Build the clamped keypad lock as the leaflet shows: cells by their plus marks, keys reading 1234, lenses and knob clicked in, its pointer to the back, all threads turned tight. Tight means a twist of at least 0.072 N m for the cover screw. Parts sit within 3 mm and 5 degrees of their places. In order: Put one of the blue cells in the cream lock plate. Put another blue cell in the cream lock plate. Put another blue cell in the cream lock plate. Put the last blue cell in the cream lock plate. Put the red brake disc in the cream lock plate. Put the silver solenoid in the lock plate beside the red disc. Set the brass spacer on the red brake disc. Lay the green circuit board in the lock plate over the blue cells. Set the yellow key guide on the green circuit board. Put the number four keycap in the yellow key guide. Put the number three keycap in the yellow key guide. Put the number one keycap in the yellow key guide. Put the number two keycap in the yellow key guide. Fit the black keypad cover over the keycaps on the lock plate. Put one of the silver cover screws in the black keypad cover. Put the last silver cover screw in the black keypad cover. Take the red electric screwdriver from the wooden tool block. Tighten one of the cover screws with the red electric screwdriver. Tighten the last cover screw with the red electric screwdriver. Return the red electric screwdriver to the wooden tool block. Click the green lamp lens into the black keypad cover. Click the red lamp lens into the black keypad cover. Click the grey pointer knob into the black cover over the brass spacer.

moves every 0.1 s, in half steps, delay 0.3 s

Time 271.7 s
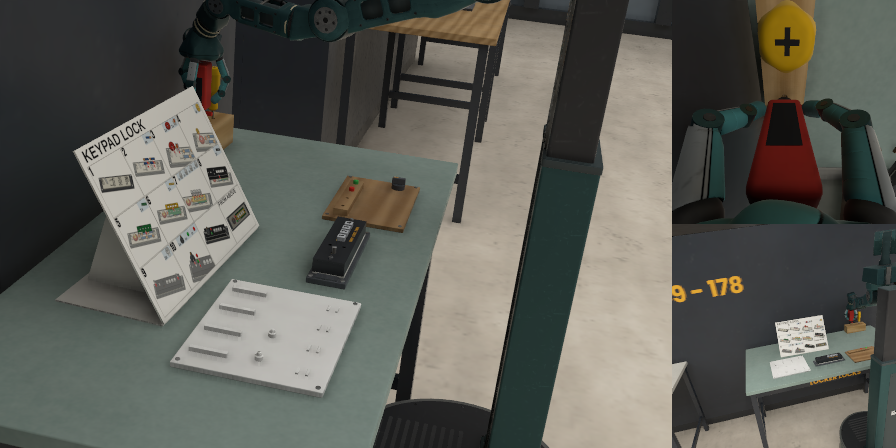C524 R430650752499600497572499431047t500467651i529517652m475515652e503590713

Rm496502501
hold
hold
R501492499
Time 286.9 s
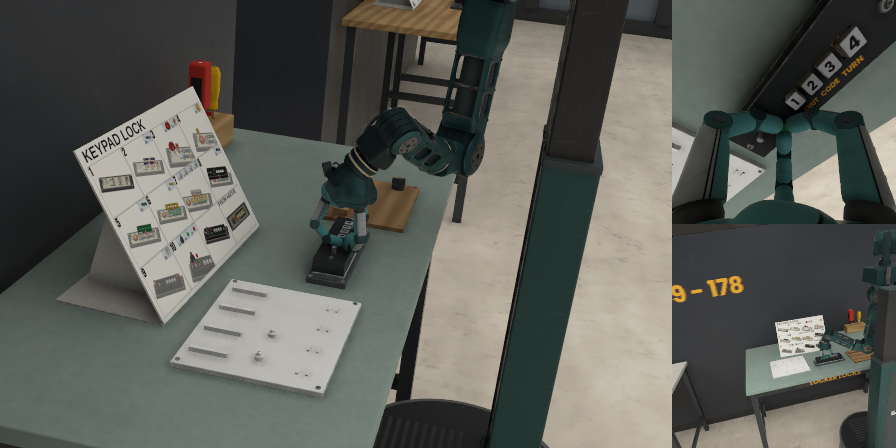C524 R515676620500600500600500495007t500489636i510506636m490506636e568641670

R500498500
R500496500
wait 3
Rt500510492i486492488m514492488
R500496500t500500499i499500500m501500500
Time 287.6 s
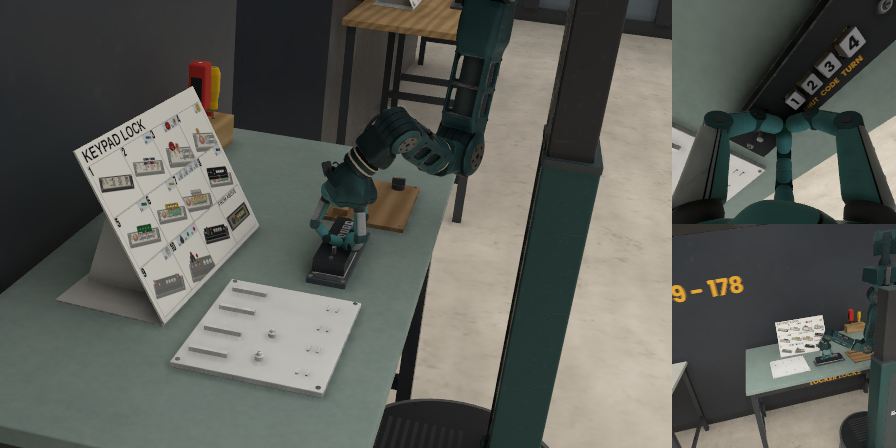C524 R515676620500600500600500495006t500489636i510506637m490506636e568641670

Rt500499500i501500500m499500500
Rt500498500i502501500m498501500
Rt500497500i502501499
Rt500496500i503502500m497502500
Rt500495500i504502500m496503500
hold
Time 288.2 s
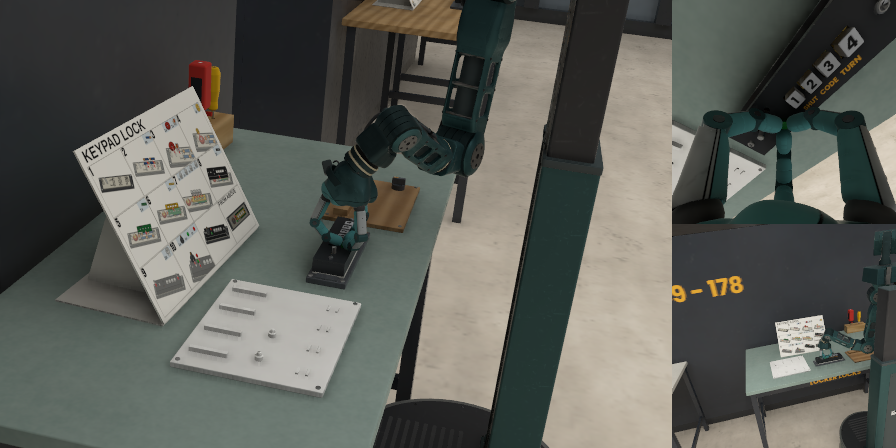C524 R515675620500600500600500495009t500488636i511507637m489506637e568641670

hold
hold
hold
hold
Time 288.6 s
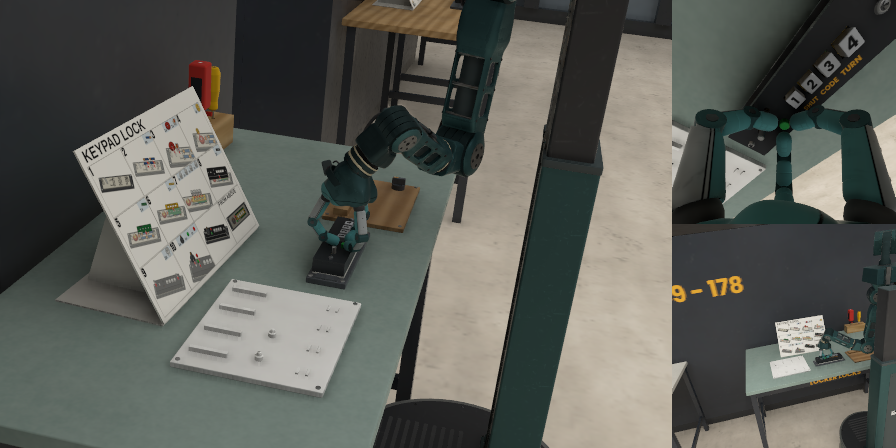C524 R515675620500600500600500495018t500483636i515509637m485509637e568641670

R513480512t500499501i501501500m499501500
R526460525
R530458529
R526468525
R514484514
hold
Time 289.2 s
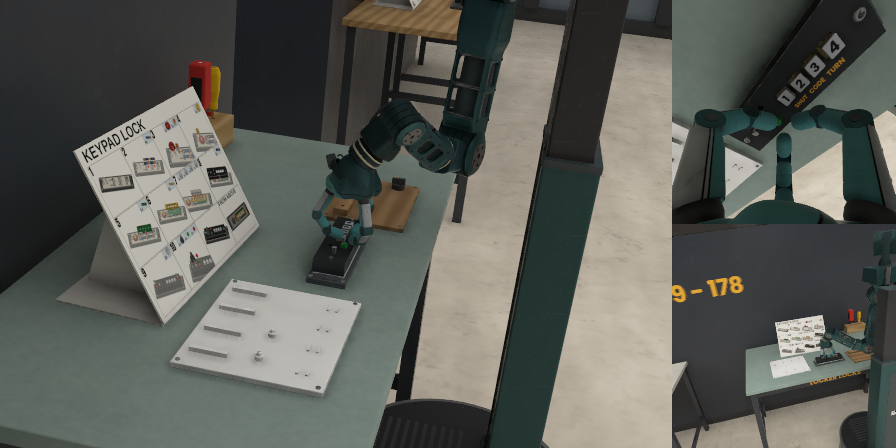C524 R517671623500600500600500495020t500482637i516509637m484509637e569641671

hold
hold
hold
R500494500
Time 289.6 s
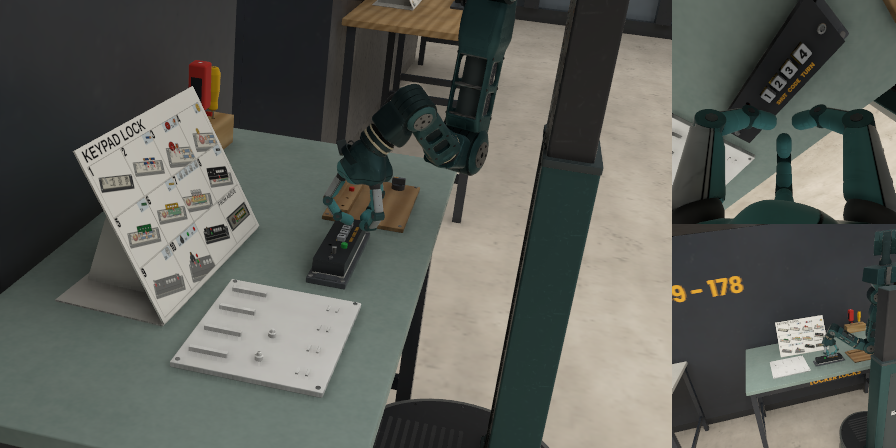C524 R521667626500600500600500495021t500482637i516510637m484509637e570642673

R500482500e500484500
R500466500e500466500
R500454500e499456499
R500450500e497456497
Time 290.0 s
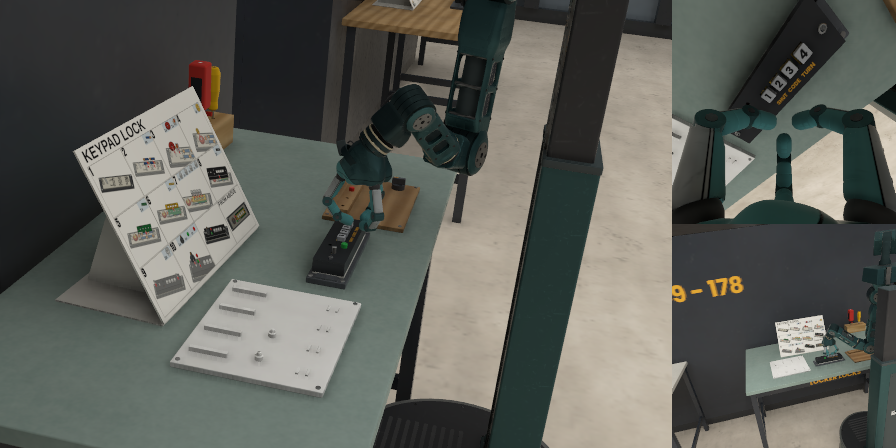C524 R521666626500600500600500495021t500482637i516510637m484509637e570642673

R500452500e497456497
R500454500e499456499
R500460500e501458501
R500472500e504460507
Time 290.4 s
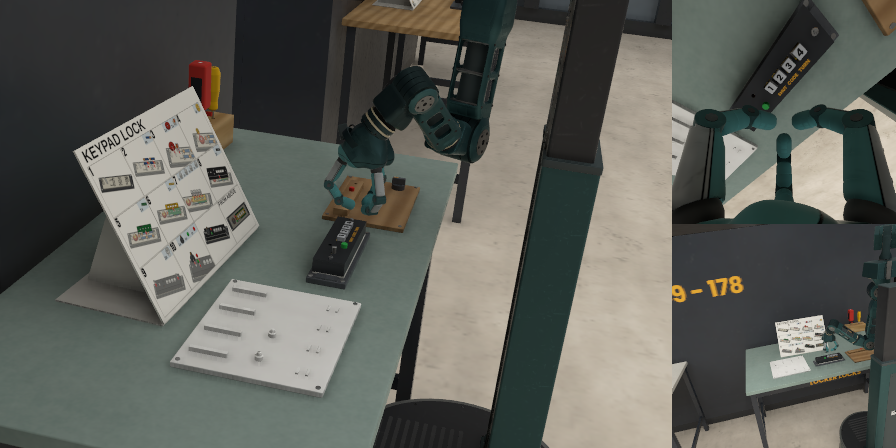C524 R521657626500600500600500495021t500482637i516510637m484509637e570634672

hold
hold
hold
hold
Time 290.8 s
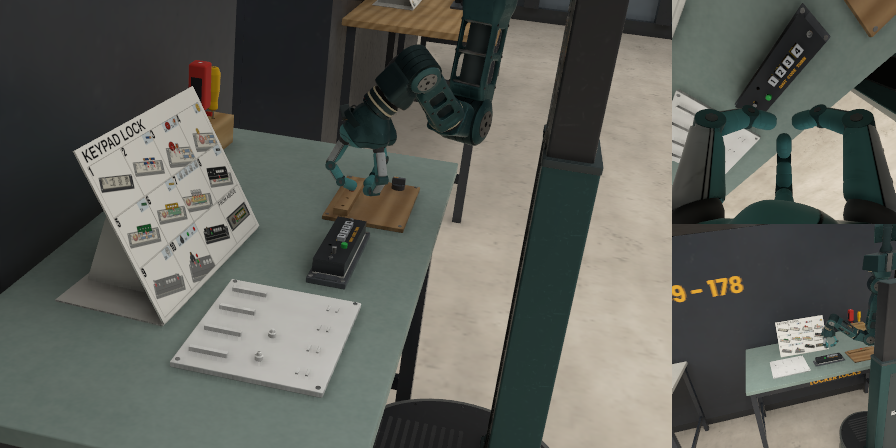C524 R521649626500600500600500495021t500482637i516510637m484509637e570625673

hold
R499502507500502500500
R499504518500508500500
R500510544500520500500
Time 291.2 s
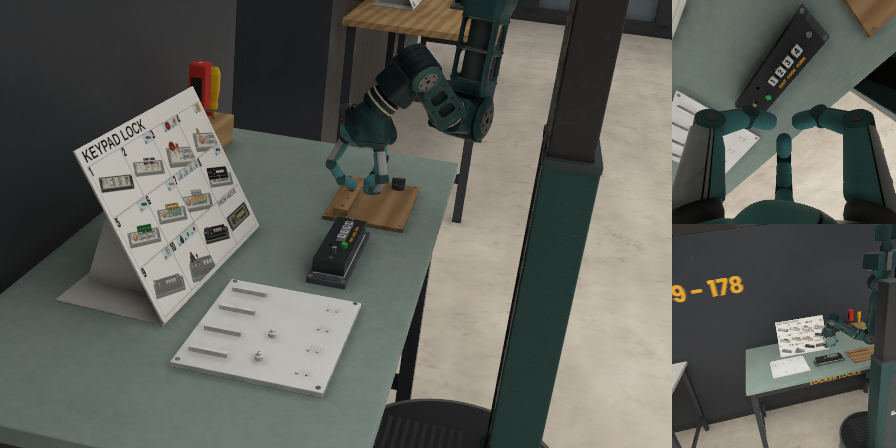C524 R521649626500600500600500495021t500482637i516510637m484509637e570624673

R500516569500534500500
R499522593500548500500
R498526609500558500500
R498528615503566500500
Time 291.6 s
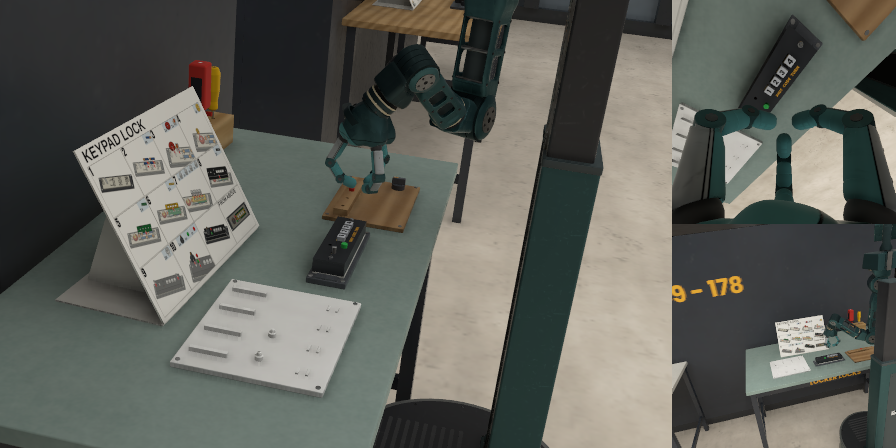C524 R520651632500600500599500485021t500482637i516510637m484509637e572624676

R498530615503572500500
R498530615503576500500
R498528615501578501500
R497528616501580501500
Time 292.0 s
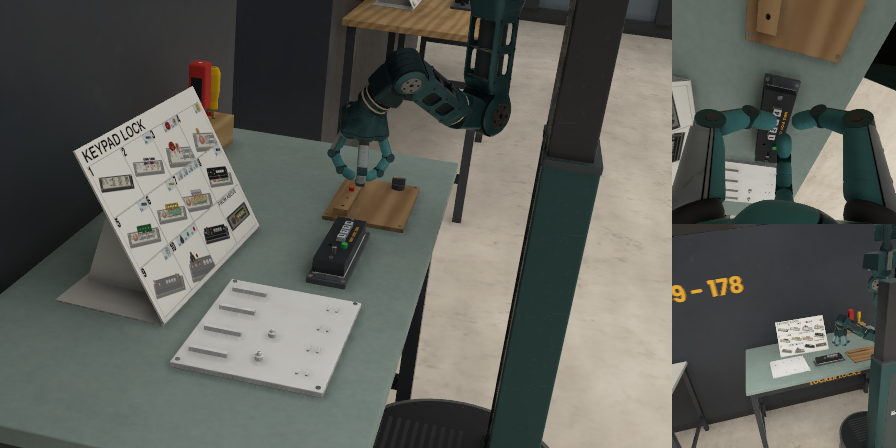C524 R520656655500600500583499444021t500482637i516510637m484509637e580624684

R497530616503580500500
R497528613503578500500
R495526606503574500500
R496524588503560500500
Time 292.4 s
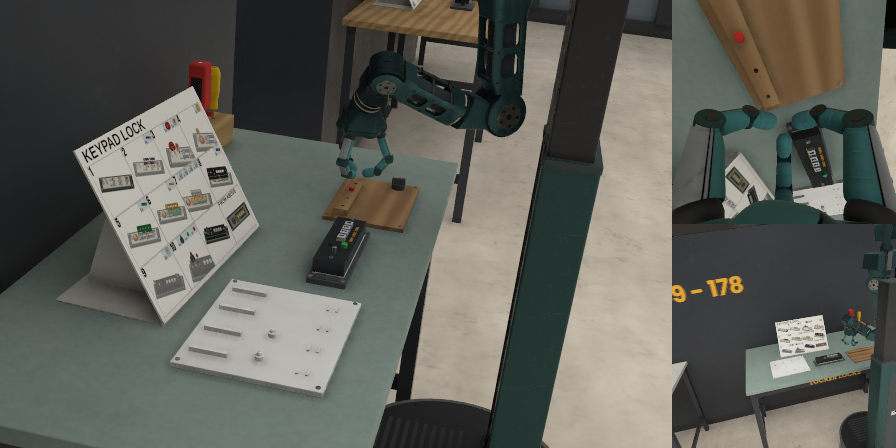C524 R520662679500600499539499408021t500482637i516510637m484509637e587623684

R497522564503542500500
R499526535503524500500
R499530516
R499522504
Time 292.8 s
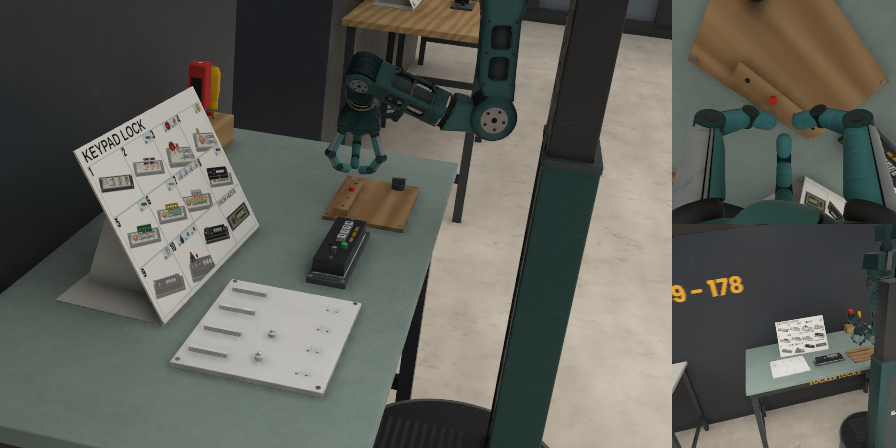C524 R520668700500600499492499400021t500482637i516510637m484509637e583624678

hold
hold
hold
hold
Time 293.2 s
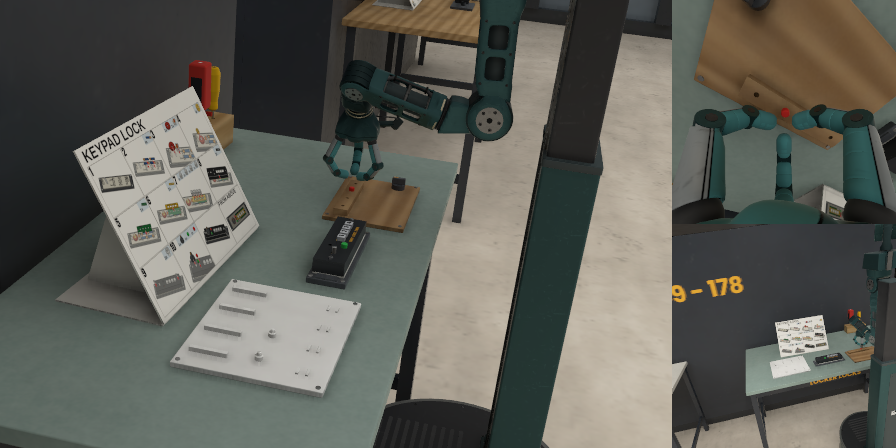C524 R519673703500600500485500401021t500482637i516510637m484509637e582624678

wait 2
R501518499
R501534499500502500500
R501536499
R500528500
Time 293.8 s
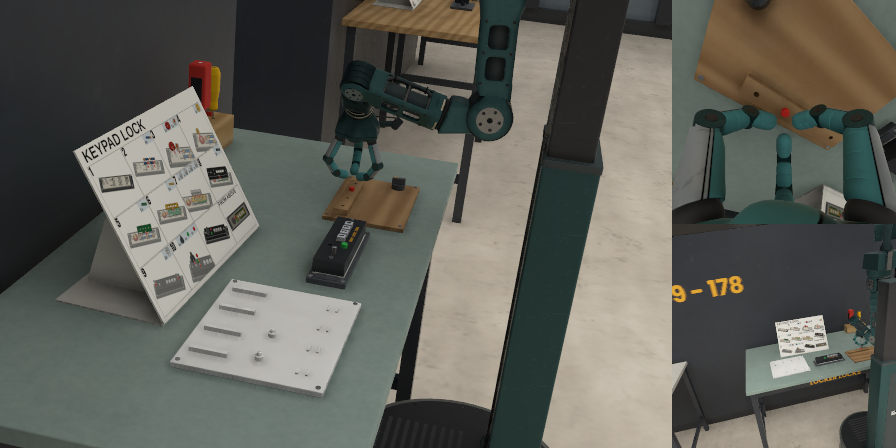C524 R519673703500600500485500401021t500482637i516510637m484509637e582624678

R501516499
R500506500
hold
Rt500503500i497498500m503498500
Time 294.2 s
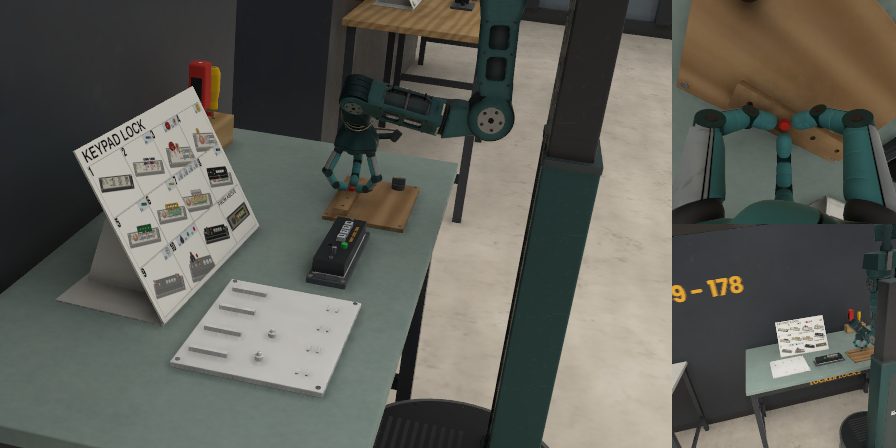C524 R520680703500600500484500401021t500482637i516510637m484509637e582624678

Rt500506500i495497500m505497500
hold
Rt500505500i495497500m505497500
Rt500500499i498499499m502499499
Rt500502498i496498497m504498497
